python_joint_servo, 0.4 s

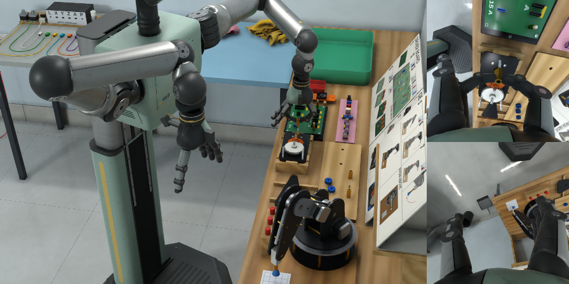R joints 158 51 -131 125 -83 40 61, 399 -295 396, 1 -1 -100, 0 100 -1, 126, tips 0 -75 145, 23 74 147, 0 74 147, -23 74 147. L joints 99 90 -114 124 -78 -6 -31, 331 434 98, -3 -4 -100, 90 44 -4, 5, tips 0 14 129, 23 -87 142, 0 -9 130, -23 -84 143. Torso joints 738. Camera 1134 -1301 1353, -46 68 -57, 84 54 -4
right.servo_j([2.766, 0.892, -2.293, 2.181, -1.455, 0.699, 1.064])
right.gripper.move(0.126)
right.move_thumb(0.000, -0.075, 0.145)
right.move_index(0.023, 0.074, 0.147)
right.move_middle(0.000, 0.074, 0.147)
right.move_ring(-0.023, 0.074, 0.147)
left.servo_j([1.736, 1.572, -1.995, 2.169, -1.356, -0.102, -0.538])
left.gripper.move(0.005)
left.move_thumb(0.000, 0.014, 0.129)
left.move_index(0.023, -0.087, 0.142)
left.move_middle(0.000, -0.009, 0.130)
left.move_ring(-0.023, -0.084, 0.143)
torso.move(0.738)

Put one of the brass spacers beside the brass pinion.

left.servo_j([1.729, 1.570, -1.999, 2.165, -1.346, -0.106, -0.542])
left.gripper.move(0.000)
left.move_thumb(0.000, 0.003, 0.123)
left.move_index(0.023, -0.090, 0.139)
left.move_middle(0.000, 0.009, 0.118)
left.move_ring(-0.023, -0.088, 0.140)
